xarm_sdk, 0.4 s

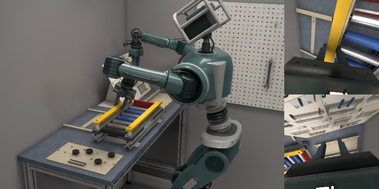R 540 -342 1020, 0 -1 -100, -2 -100 1, 38. L 464 36 906, 36 0 -93, -93 0 -36, 32. Base. Camera -318 1537 1586, 37 -86 -34, -92 -40 1
right.set_servo_cartesian([539.9, -341.7, 1019.8, 179.5, -0.2, -1.2])
right.set_gripper_position(293)
left.set_servo_cartesian([464.0, 35.5, 905.8, -159.0, -0.1, -90.2])
left.set_gripper_position(246)
base.move(0.0, 0.0, 0.0)

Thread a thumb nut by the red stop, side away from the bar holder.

right.set_servo_cartesian([539.8, -341.6, 1019.9, 179.5, -0.2, -1.2])
left.set_servo_cartesian([461.9, 35.7, 911.9, -159.0, -0.1, -90.2])
left.set_gripper_position(342)
